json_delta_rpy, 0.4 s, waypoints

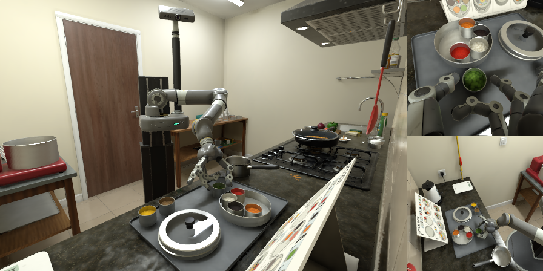R 636 146 54, 70 -2 -71, 0 -100 2, 68, tips 0 -47 176, 30 126 155, 0 44 178, -30 -25 119. Camera 1299 -174 419, -91 35 -22, 36 93 0

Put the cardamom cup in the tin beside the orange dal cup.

{"arm": {"position": {"x": 0.1, "y": 0.2, "z": -5.1}, "rotation": {"roll": 0.0, "pitch": -0.1, "yaw": 0.0}, "thumb": {"thumb_x": 0.0, "thumb_y": 0.5, "thumb_z": 0.0}, "middle": {"middle_x": 0.0, "middle_y": 0.1, "middle_z": -0.1}, "ring": {"ring_x": 0.0, "ring_y": 0.4, "ring_z": -0.4}}}
